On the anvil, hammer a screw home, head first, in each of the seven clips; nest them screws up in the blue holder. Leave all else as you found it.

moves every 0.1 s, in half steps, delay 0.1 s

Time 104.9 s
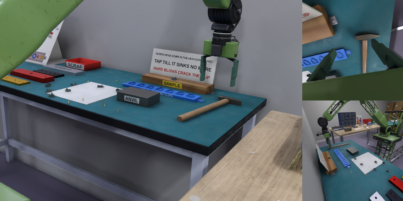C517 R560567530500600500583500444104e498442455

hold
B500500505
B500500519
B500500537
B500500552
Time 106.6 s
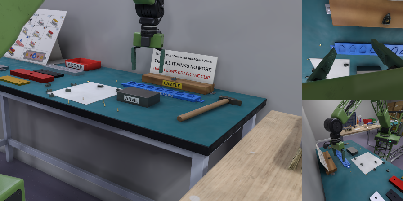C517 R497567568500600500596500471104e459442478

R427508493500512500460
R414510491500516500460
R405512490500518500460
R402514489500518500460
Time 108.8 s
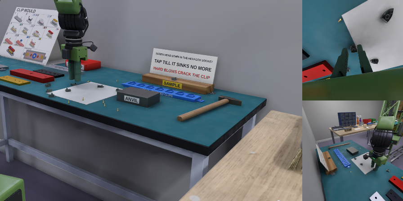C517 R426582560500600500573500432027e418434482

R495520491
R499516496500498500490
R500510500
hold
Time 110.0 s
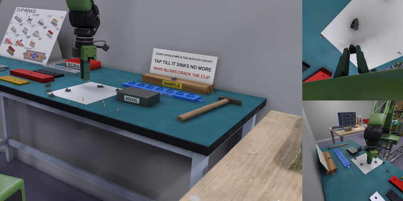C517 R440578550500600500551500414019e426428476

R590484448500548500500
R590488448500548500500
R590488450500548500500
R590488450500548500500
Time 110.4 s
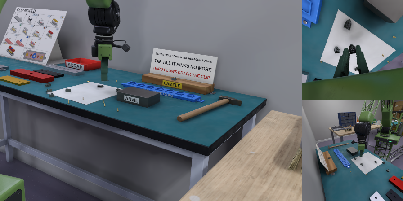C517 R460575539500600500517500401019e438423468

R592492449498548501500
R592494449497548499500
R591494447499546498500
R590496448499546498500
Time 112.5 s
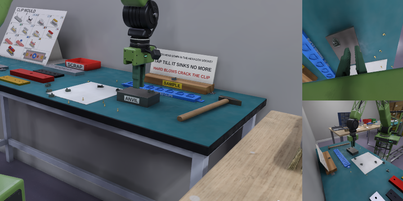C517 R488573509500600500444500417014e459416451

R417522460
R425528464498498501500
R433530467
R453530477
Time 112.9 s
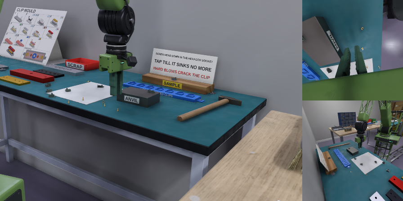C517 R471579500500600500444500417014e450413451

R474528486
R490518495
R495506498
hold
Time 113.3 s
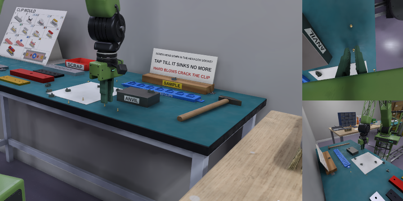C517 R466583498500600499444500417014e448415454

hold
R500504500500506500500
R499508498502512499500
R499512498500512500500
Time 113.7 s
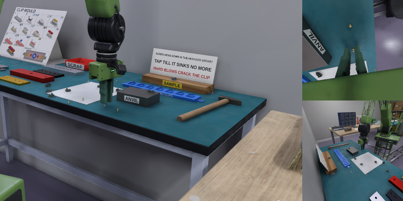C517 R466584498500600500442500419014e448415454

R500512500
R501508502500502500500
hold
hold
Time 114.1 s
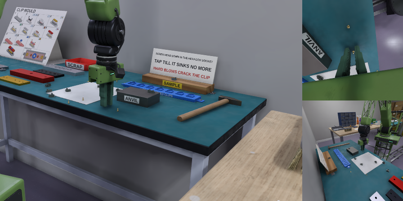C517 R466586498500600500438500421014e448416456

R500500500500500500486
R500502500
hold
hold
hold
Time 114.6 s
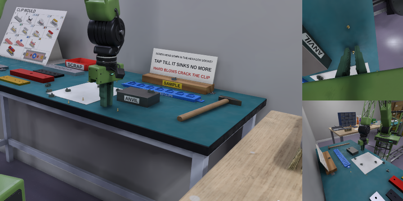C517 R466586498500600500438500421014e448416456

hold
hold
hold
hold
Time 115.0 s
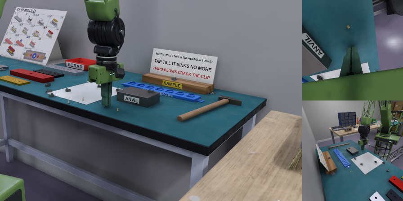C517 R466586498500600500438500421001e448416456

R500502500
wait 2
R507484502500496500500
R517466506500490500500
R541458519500482500500
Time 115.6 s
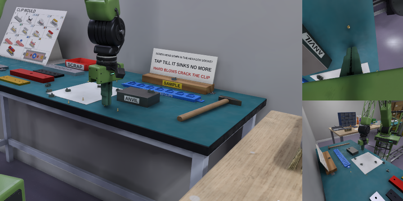C517 R466585498500600500439500420001e448416455

R567462533500474500500
R587466540500470500500
R592470541500470500500
R592478543500468500500
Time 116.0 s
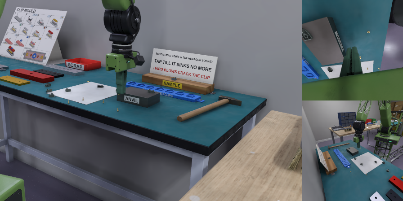C517 R479576504500600500455500411001e453414451

R591484543502468499500
R578492538502474499500
R561498527499480498500
R536504517499488498500
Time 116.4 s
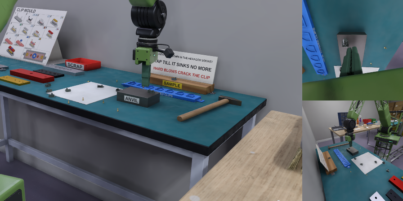C517 R498573513499600500476500403001e463418451

R515510507
R503510501502498499500
R500508500
R500504500
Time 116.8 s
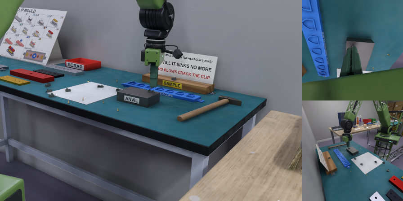C517 R503574515500600500481500402001e466421453

hold
hold
R498502501501500502500
R498502501503498503500
R500502500
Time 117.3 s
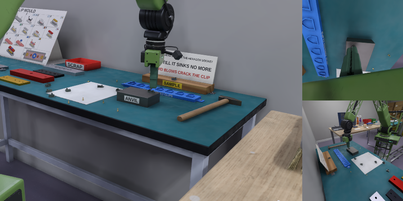C517 R503575515500600500482500402001e466421453

R500502500
hold
R500502500
R500502500
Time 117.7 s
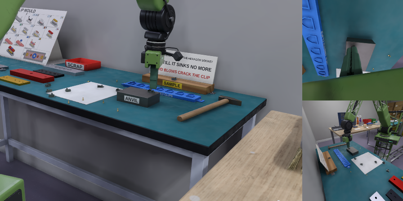C517 R503575515499600502482501402001e467421453

hold
hold
hold
R500504500
R500506500
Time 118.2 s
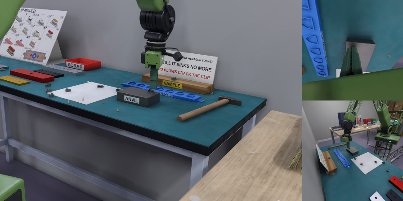C517 R503576515499600502482501402001e467421453

hold
hold
hold
R500502500
hold
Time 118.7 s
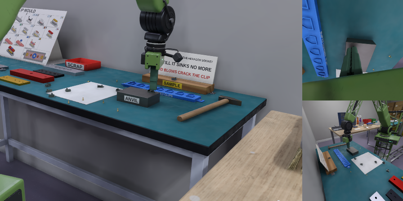C517 R503576515499600502482501402001e467422453

hold
hold
R500500500500500500510
hold
R500500500500500500505
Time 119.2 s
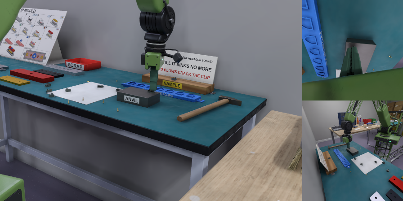C517 R503576515499600502482501402004e467422454

hold
hold
hold
hold
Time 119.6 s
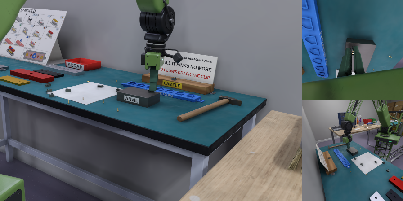C517 R503577515499600502482501402008e467422454

hold
R500496500500500500506
R500492500
hold
R500498500
hold
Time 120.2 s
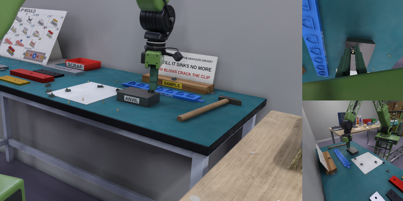C517 R503575515499600502482501402014e467421453

hold
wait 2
R481490501500488500513
R460482502500472500500
R430482502500456500500
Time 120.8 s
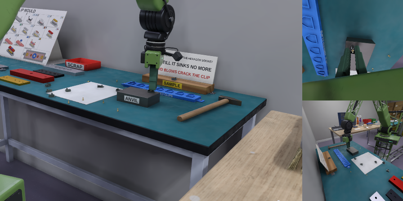C517 R502575515499600502486501401014e466421453

R410492503500444500500
R395498504500438500500
R395502504500436500500
R395504504500436500500
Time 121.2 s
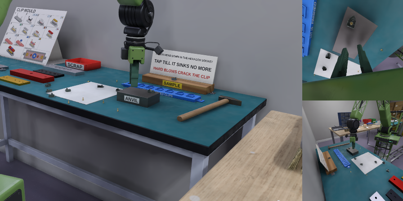C517 R483572516498600501525501403027e454416453

R393506503497436499500
R393508503499436498500
R393510505500438500500
R395512504501438502500
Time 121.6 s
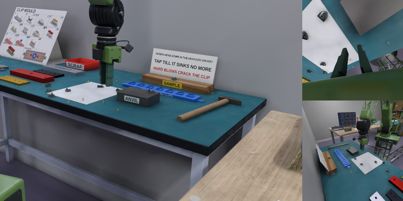C517 R460574517500600500568500427027e440414456

R396514506500436500500
R397514504500436500500
R395516504500436500500
R401520504500438500500
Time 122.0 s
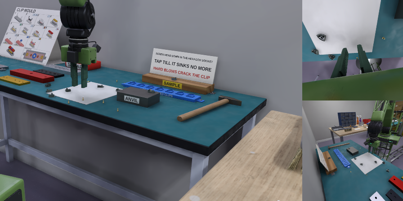C517 R437577518500600500595500467027e426414460

R408524504500444500500
R433526503501456502500
R458524501501470502500
R481514501500484500500
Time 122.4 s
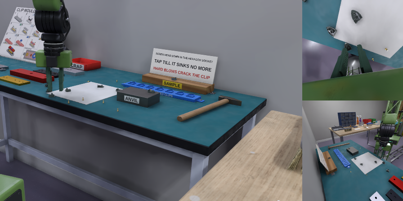C517 R418582519500600500600500509027e414416464

hold
hold
R500500500
hold
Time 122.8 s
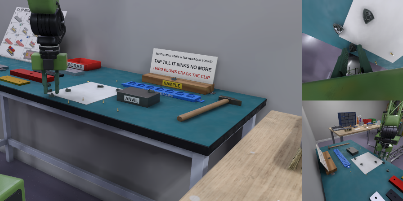C517 R415583519500600500599500516027e412417465

R500508500
R500516500500502500490
R500514500
R500506500
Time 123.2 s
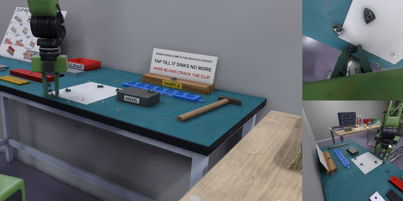C517 R415586519500600500599500515023e412419467

hold
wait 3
R508486499500508500500
R520472497500520500500
R542470493500538500500
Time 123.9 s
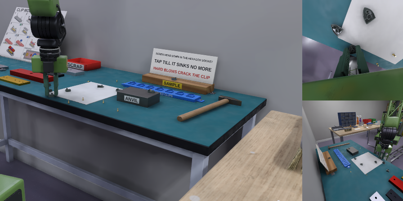C517 R416585519500600500599500513019e413418466

R562476494500554500500
R576480491500562500500
R579482490500564500500
R579486490500564500500
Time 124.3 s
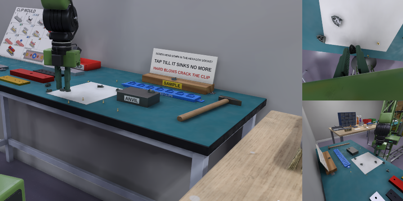C517 R428579517500600500597500476019e421415461

R579486490500566500500
R579488490500566500500
R579488490500564500500
R579490488499564498500
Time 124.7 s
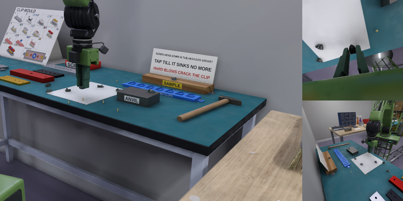C517 R445576515500600500573500432019e432413457

R579490490499564498500
R580492492500564500500
R581494489500566500500
R579496488499566498500
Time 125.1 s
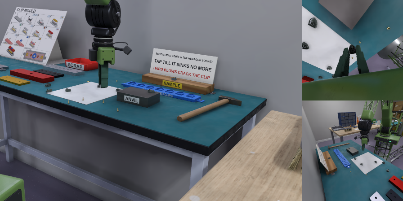C517 R463574513500600500533500405019e442413454

R579496490499564498500
R579498490500564500500
R579500490500564500500
R571506491499558498500
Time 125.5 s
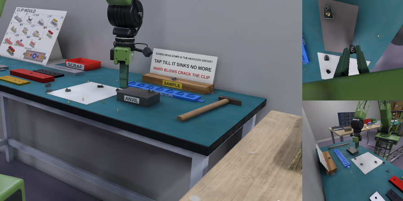C517 R481573510499600500483500401019e453414451

R559510493499550498500
R537518495500532500500
R516522498502516499508
R504516500
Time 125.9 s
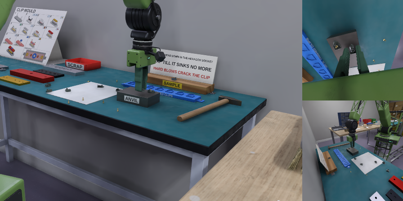C517 R493575509499600499449499414019e461417451

R500504500
hold
hold
hold
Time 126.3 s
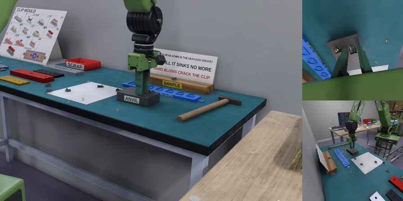C517 R494577509500600500447500415027e462418452

R496488500500498500500
R487476499500496500487
R463478497500490500500
R439492497500484500500
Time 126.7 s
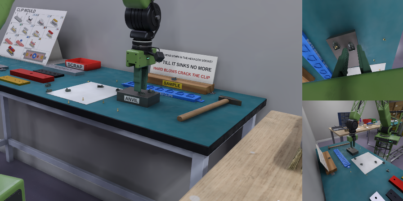C517 R492574508500600500449500414020e460416450

R419508494498478501500
R410520493498476501500
R414530493500478500500
R425534493500480500500
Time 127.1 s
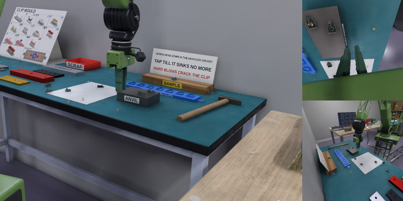C517 R474576507500600500464500407014e451414452

R447534496500484500500
R470530498501488502500
R487518500501494502500
hold
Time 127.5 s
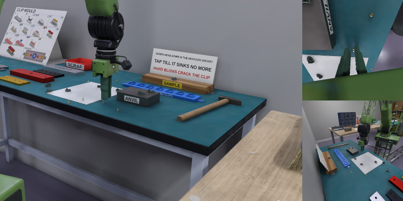C517 R464583506500600500474500403014e446416457

hold
hold
R502510499
R501518497500502500486
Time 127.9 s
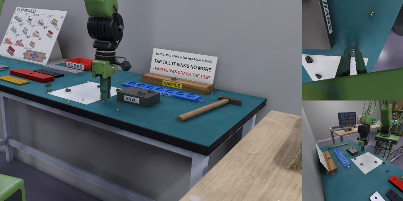C517 R464584507500600500474500403014e445417458

R500514500
R500506500
hold
hold
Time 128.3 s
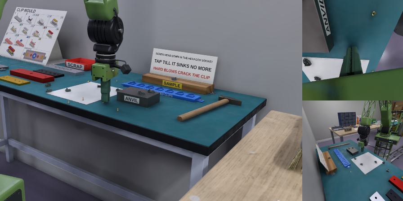C517 R464586506500600500473500404002e446418459

hold
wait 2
R500504500
hold
hold
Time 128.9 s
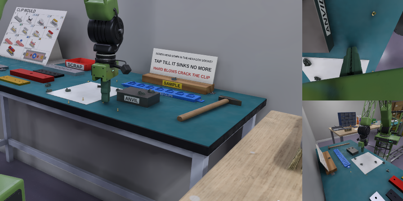C517 R464586506500600500473500404001e446418459

R506484500500504500500
R519466499500510500500
R548454502500520500500
R578456503500530500500
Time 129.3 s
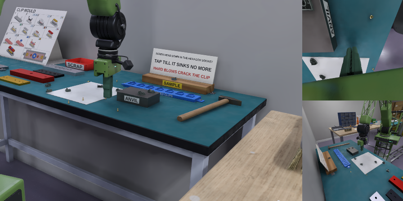C517 R467581506500600500468500405001e446416457

R595462503500536500500
R597470503500536500500
R587480504499530498500
R572488504499524498500
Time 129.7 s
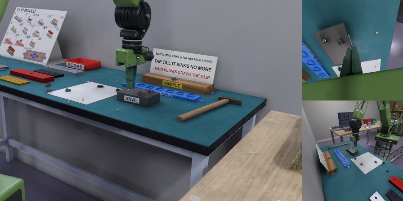C517 R487573507499600500445500417001e456414450

R543498501499516498500
R519508499
R504510500500502500500
R501508502
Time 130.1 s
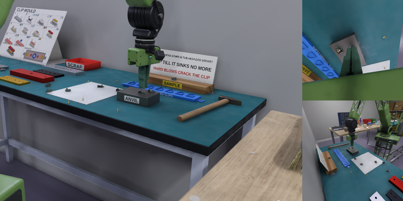C517 R495574507500600500437500422001e461416449

R500504500
hold
hold
hold
R501500502501500497500
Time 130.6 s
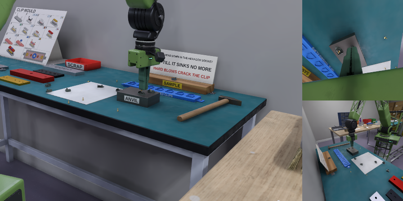C517 R495574507500600500437500423001e462417450

R501502502504502492500
hold
R500502500
R500504500
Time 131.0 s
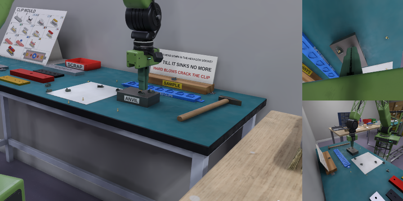C517 R495575508503600501436503423001e461416450

hold
hold
hold
R499500498497500503500
R499500498495500504500
